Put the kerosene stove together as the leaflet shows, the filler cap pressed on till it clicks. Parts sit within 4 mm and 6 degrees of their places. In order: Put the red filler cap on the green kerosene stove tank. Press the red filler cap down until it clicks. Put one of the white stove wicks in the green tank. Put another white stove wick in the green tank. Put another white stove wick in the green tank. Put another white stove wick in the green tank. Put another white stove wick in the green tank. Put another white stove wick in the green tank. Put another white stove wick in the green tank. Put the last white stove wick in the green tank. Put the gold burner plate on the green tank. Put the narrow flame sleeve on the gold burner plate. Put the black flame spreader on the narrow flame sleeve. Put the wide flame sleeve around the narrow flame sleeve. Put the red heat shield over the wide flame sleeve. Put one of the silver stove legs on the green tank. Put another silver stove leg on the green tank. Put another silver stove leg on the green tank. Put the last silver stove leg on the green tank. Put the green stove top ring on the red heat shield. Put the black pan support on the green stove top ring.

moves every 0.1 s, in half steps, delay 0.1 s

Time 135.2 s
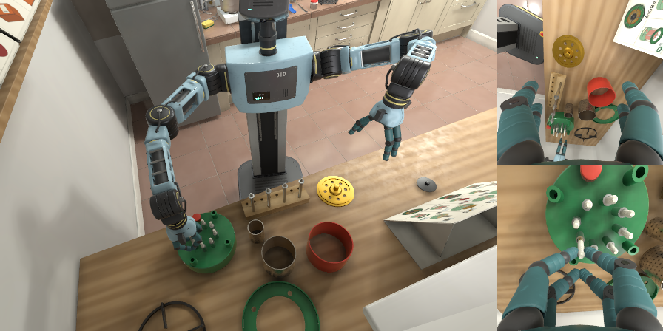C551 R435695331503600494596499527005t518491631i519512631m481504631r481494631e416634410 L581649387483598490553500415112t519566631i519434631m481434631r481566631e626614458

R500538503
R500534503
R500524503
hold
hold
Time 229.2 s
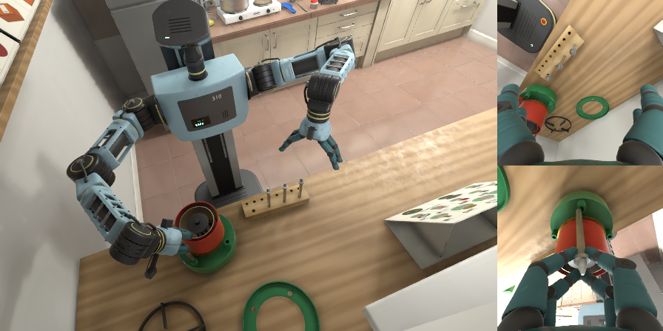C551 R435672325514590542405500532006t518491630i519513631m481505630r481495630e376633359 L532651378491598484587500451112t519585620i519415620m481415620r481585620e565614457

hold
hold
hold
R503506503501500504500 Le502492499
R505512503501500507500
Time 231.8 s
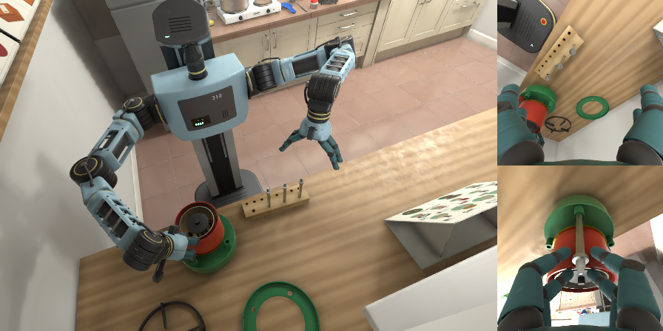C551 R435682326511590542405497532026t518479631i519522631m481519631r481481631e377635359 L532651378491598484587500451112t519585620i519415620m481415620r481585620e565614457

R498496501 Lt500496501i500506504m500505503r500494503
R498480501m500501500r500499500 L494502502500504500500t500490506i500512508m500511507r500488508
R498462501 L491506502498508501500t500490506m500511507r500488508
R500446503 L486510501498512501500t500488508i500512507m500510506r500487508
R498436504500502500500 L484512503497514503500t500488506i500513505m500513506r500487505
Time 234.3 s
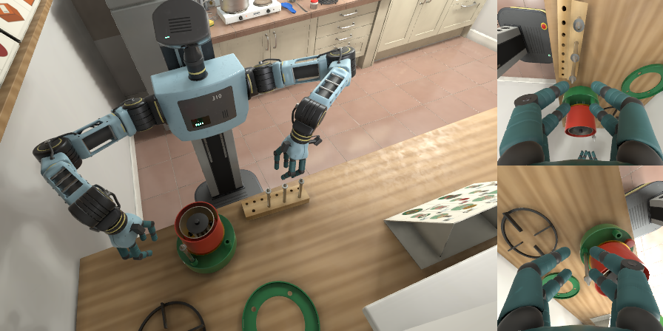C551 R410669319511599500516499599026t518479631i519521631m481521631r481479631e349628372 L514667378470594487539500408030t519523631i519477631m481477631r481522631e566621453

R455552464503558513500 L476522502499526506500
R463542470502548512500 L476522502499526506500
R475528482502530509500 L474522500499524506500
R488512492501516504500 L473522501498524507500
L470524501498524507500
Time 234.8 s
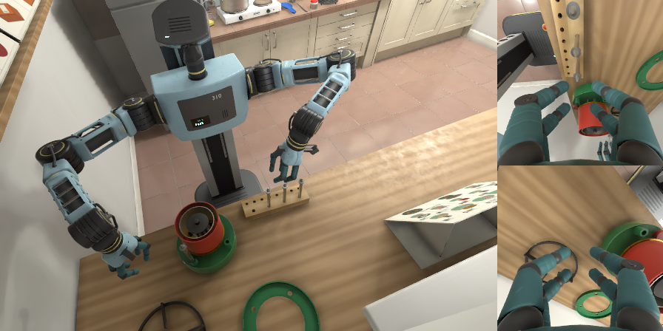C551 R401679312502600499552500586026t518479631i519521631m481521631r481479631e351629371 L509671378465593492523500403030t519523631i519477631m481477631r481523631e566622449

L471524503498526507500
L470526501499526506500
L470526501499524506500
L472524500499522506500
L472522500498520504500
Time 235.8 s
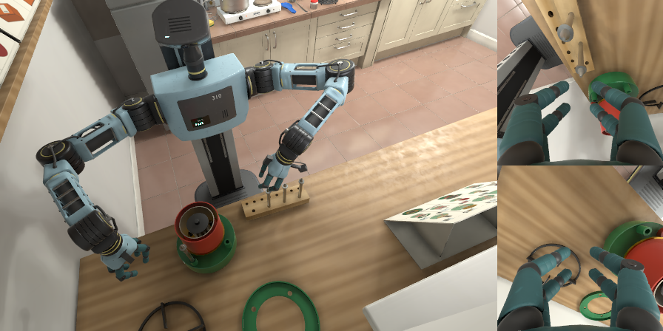C551 R401680311501600500554500584026t518479631i519521631m481521631r481479631e351629371 L498681378457590503494500400030t519523631i519477631m481477631r481523631e563626440

L488508502
L493506501500504500500
L496502501500502500500
hold
hold
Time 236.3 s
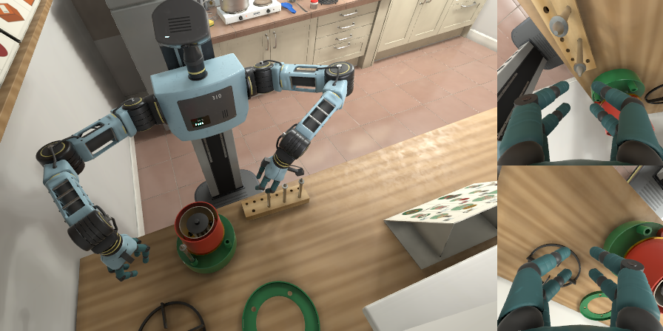C551 R401680311501600500554500584026t518479631i519521631m481521631r481479631e351629371 L496682377457590505489500401030t519523631i519477631m481477631r481523631e562626438

hold
hold
hold
R503498503
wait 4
L501516504
L501534504
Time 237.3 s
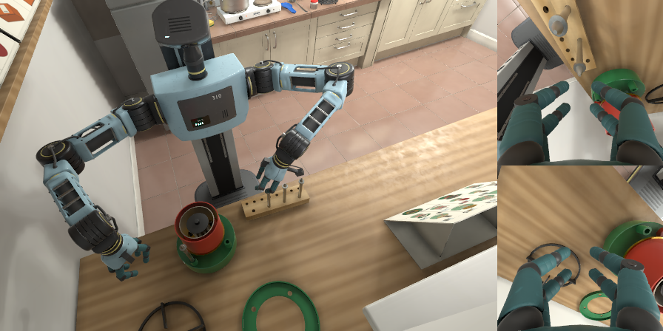C551 R401680311501600500554500584026t518479631i519521631m481521631r481479631e351629371 L495682377457590505489500401030t519523631i519477631m481477631r481523631e562626438

L503552503
L503558503
L503556503
L501546504t500494500i500505500m500506500r500495500e499510496
L500530503
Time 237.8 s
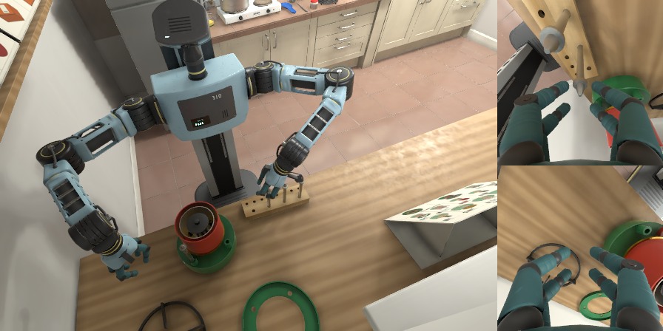C551 R401680311501600500554500584026t518479631i519521631m481521631r481479631e351629371 L496692378457590505489500401030t519523631i519477631m481477631r481523631e562630437

L500516503t500494500i500505500m500506500r500495500
Lt500494500i500505500m500506500r500495500
Lt500494500i500505500m500506500r500495500
Lt500494500i500505500m500506500r500495500
Lt500494500i500505500m500506500r500495500
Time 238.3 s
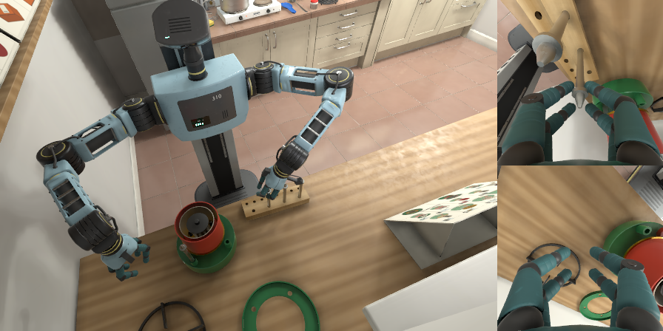C551 R401680311501600500554500584026t518479631i519521631m481521631r481479631e351630371 L496695378457590505489500401011t519512631i519485631m481488631r481514631e562630437

Lt500499500i500501500m500506500r500495500
Lm500506500r500495500
Lr500495500
Lr500495500
Lt500495498i500506498m500505498r500496498
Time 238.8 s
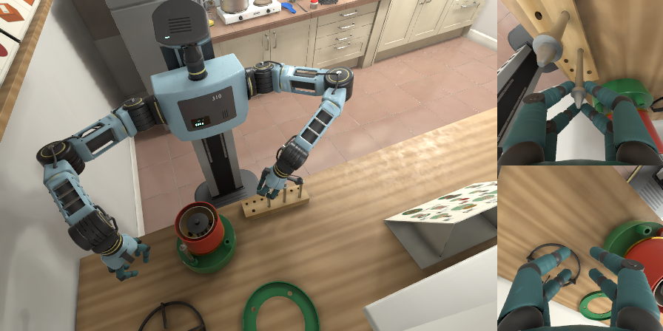C551 R401680311501600500554500584026t518479631i519521631m481521631r481479631e351630371 L496695378457590505489500401010t519512632i519485632m481494632r481508631e562630437

Lt500489495i500516493m500515492r500487493
L501490502t500484492i500524488m500523486r500479487
L501474502t500483491i500526486m500525484r500477486
L501456502t500484492m500524485
L500444503t500489496i500519492m500517491r500485492
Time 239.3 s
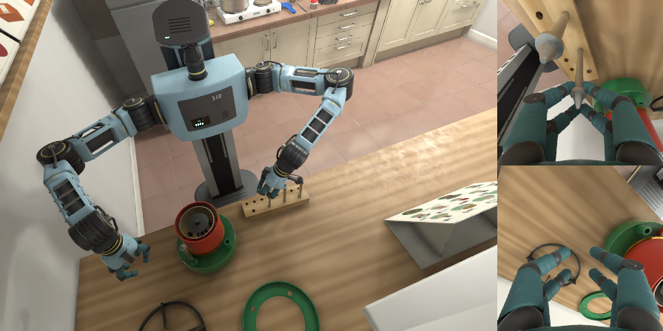C551 R401680311501600500554500584026t518479631i519521631m481521631r481479631e351630371 L496693378457590505489500401006t519509630i519487631m481496631r481506630e562630437

L497438500t500494498i500512496m500511495r500491496
L495438497500502500500i500512495
L486442489501504502500t500493497
L474446477r500490495
L457454460501508502500
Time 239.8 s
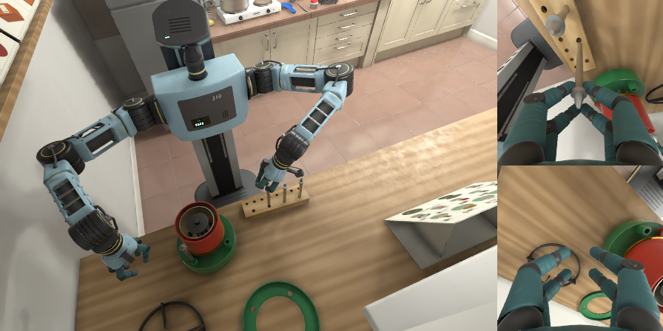C551 R401680311501600500554500584026t518479631i519521631m481521631r481479631e351630371 L494681376456590506488500401007t519510631i519487631m481496631r481507631e561626436

L441458440500510500500
L427460425498512501500
L416458419497514500500t500491496i500514494m500512493r500489494
L416458419498514501500t500490496i500516493m500515492r500486493
L420458423497514500500t500488494i500519491m500517490r500484491e406484419
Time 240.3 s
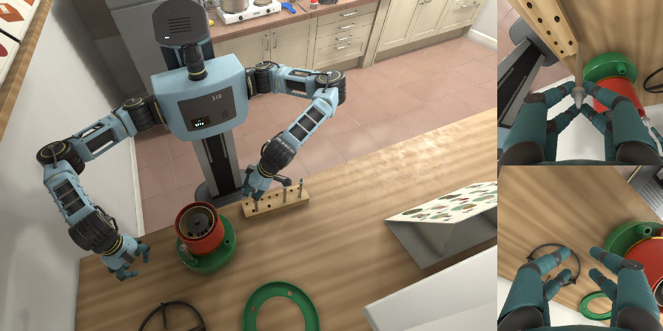C551 R401680311501600500554500584026t518479631i519521631m481521631r481479631e351630371 L482674363457590509480501402007t519510631i519487631m481496631r481507630e552623423

L423468423498512501500t500487494i500521490m500519489r500481490e400490424
L422480419497512500500t500485493i500523488m500521487r500479488
L422496416498510501500t500484492i500526486m500523485r500477486
L428508420497510500500
L439514431
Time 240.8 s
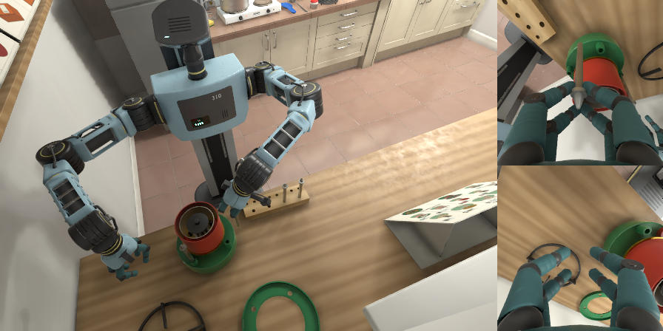C551 R401680311501600500554500584026t518479631i519521631m481521631r481479631e351629371 L467669347458590514472501404006t519509630i519487631m481496630r481507630e531622408

L452516446497506500500
L467512465
hold
hold
Lt500489495i500519491m500516491r500484492
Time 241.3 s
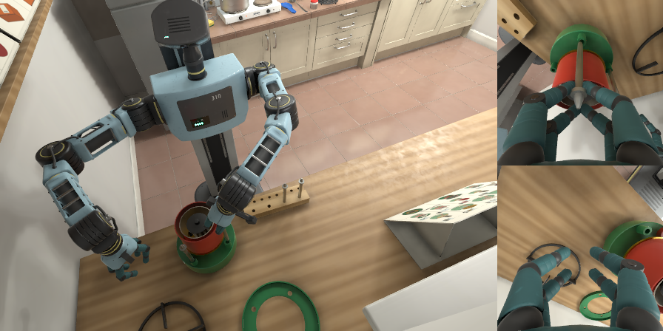C551 R401680311501600500554500584026t518479631i519521631m481521631r481479631e351629371 L458671338458590515468501405006t519509630i519487631m481496630r481507630e512626401

L501500502t500494498i500512495m500510495r500490496
hold
hold
L500506503498500501500t500492497
L500512500
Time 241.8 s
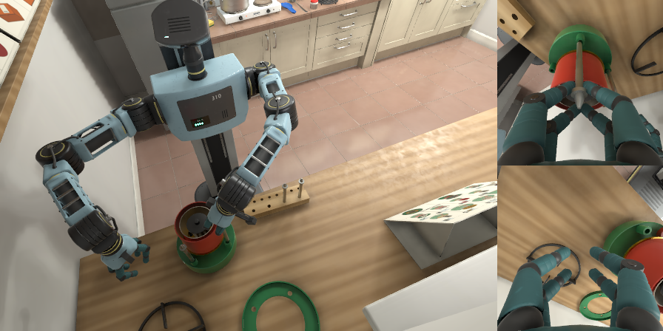C551 R401680311501600500554500584026t518479631i519521631m481521631r481479631e351629371 L458672338458590514468500405007t519510631i519487631m481496631r481507631e512626401

L500516500
L500516500
L500516503
L501518504
L501524504
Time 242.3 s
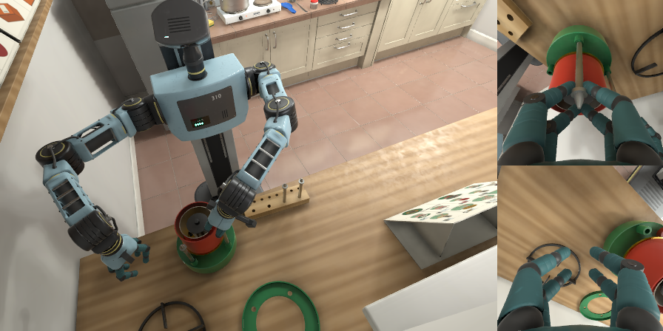C551 R401680311501600500554500584026t518479631i519521631m481521631r481479631e351629371 L458675337458590514468500405007t519510631i519487631m481496631r481507631e512628400

L503530503
L503532503
L501530504
L501522504
hold
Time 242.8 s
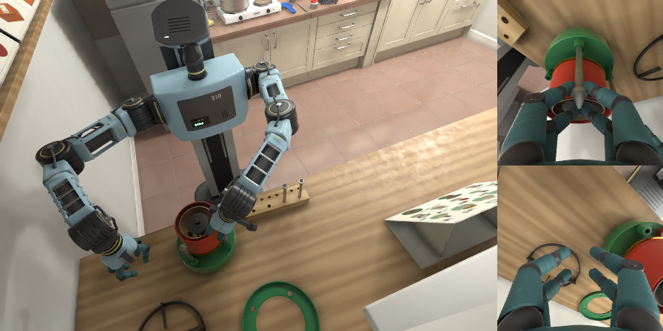C551 R401680311501600500554500584026t518479631i519521631m481521631r481479631e351629371 L458681337458590514468500405007t519510631i519487631m481496631r481507631e513630400

hold
hold
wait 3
L504498505
hold
hold
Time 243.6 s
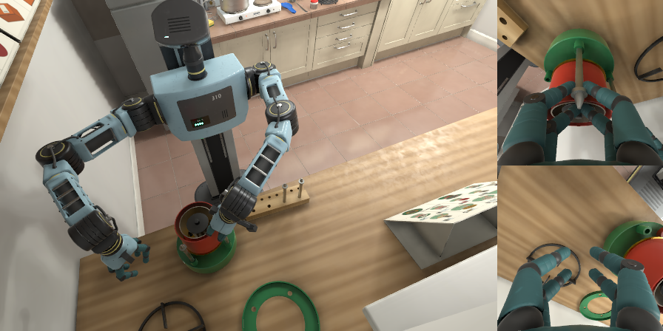C551 R401680311501600500554500584026t518479631i519521631m481521631r481479631e351629371 L458682337458590514468500405007t519510631i519487631m481496631r481507631e513631400

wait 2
Lt500496499i500506498m500505498r500495498
Lt500499500i500501500m500499500r500499500
Lt500502500i500498500m500498500r500502500
Lt500504500i500496500m500496500r500504500
Lt500511500i500490500m500487500r500512500
Li500491500m500486500
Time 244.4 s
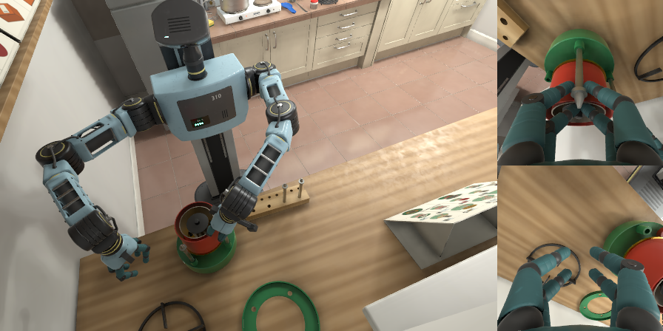C551 R401680311501600500554500584026t518479631i519521631m481521631r481479631e351629371 L458682337458590514468500405014t519514631i519484631m481492631r481510631e513631400

Lt500506500i500497500r500509500
hold
hold
hold
Rt500498500i500502500m500502500r500498500 L501490504
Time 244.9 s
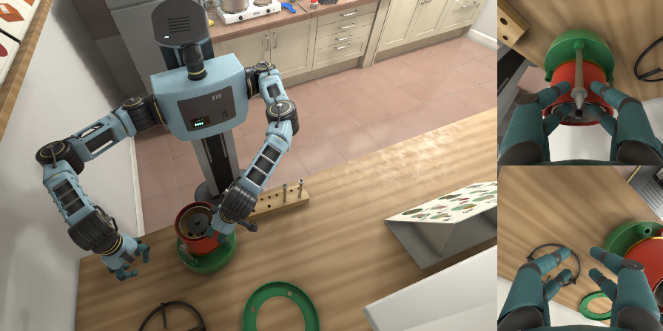C551 R401680311501600500554500584026t518479631i519521631m481521631r481479631e351629371 L458682337458590514468500405027t519522632i519479631m481479631r481521631e513631400

L501472504
L501452504
L501438504
R508496509499498498500 L501428504500498500500
R524490520499496498500 L502420506500496500500
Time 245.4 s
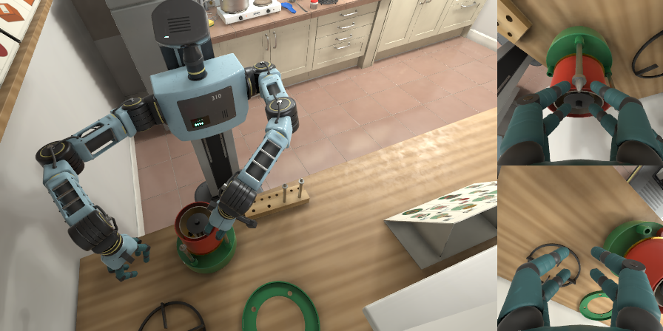C551 R401680311501600500554500584029t518477631i519523631m481523631r481477631e351629371 L458675337458590514468499405027t519522631i519479631m481479631r481521631e513628400

R543482534496490495500 L502404509501490502500
R563474549495486494500 L502384512500484503500
R581466563494482492500 L503368516500478503500
R595462573495478491500 L501358517500474503500
R605460580496476488500 L502358519501472502500
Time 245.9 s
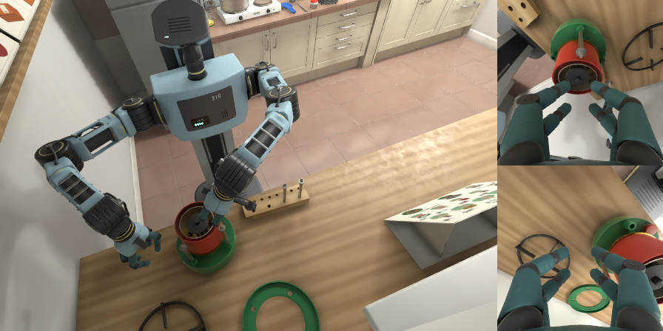C551 R413675320505600496546501589029t518477631i519523631m481523631r481477631e351628371 L458651339456589509479499402026t519522631i519479631m481479631r481521631e514616403

R611464583497474487500 L505366519501472502500
R615468582497474487500e536480481 L516380523501470502500
R619476581497474487500 L534394529500466503500
R625484579497474487500 L559408538500462503500e565448545
R627492578497474487500 L585420547500456503500
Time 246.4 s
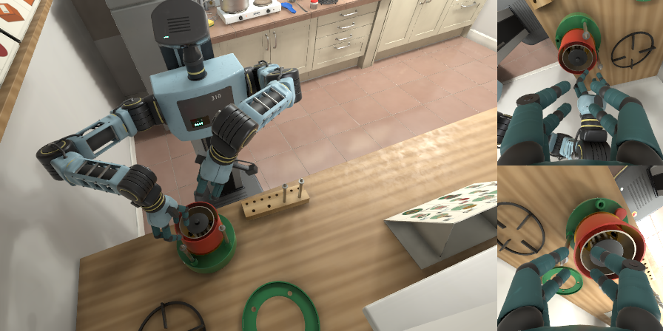C551 R433669334513599495531501595029t518477631i519523631m481523631r481477631e356625368 L461629342454589500498499400026t519522631i519479631m481479631r481521631e515607407

R630498575499474486500 L606432555500452503500
R629504571499476486500 L622446559501448504500
R629512568499476486500 L631458561501448504500
R629516568499476486500 L637470562503448503500
R629520568499476486500 L640480562501450502500
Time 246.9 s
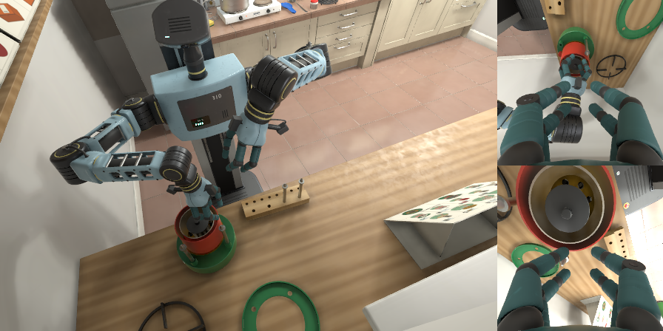C551 R458670347522598496515501599029t518477631i519523631m481523631r481477631e370624362 L483617351455588484532499405026t519522631i519479631m481479631r481521631e536599422

R629522568499476486500 L640488562501450502500
R626524568499476486500e598506488 L640494562501452502500
R625526572500476484500 L640498562501452502500
R623526573502476486500 L633502557501456502500e556522591
R621526574502474486500 L622506553500460500500
